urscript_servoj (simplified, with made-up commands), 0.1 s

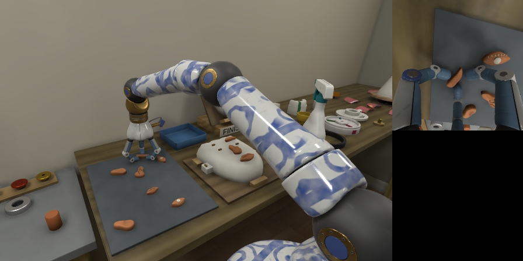R joints 12 61 27 52 -25 71 -142, 683 -1 -3, 0 1 -100, -89 46 0, 29, tips 0 -22 132, 19 12 132, -20 11 132. Torso joints 542. Base. Camera 43 309 431, 68 -60 -42, -66 -75 1
servoj([0.2050, 1.0693, 0.4786, 0.9050, -0.4327, 1.2457, -2.4847])
rq_move(203)
set_thumb([0.000, -0.022, 0.132])
set_index([0.019, 0.012, 0.132])
set_middle([-0.020, 0.011, 0.132])
set_torso([0.542])
set_base([0.000, 0.000, 0.0000])

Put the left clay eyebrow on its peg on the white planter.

servoj([0.2045, 1.0736, 0.4782, 0.9018, -0.4326, 1.2465, -2.4856])
set_thumb([0.000, -0.021, 0.133])
set_index([0.019, 0.012, 0.133])
set_base([0.000, 0.000, -0.0001])
